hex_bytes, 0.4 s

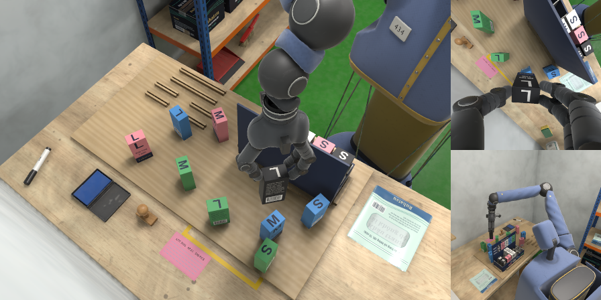R 70 689 358, 1 99 -10, 98 1 21, 49, tips 0 -36 176, 15 35 178, -15 35 178. Base. Camera 1916, -4 86 51, 100 5 0

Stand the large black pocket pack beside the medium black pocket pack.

8DBC6C4C687F7CFD15C68800800800800800800800800800800800800
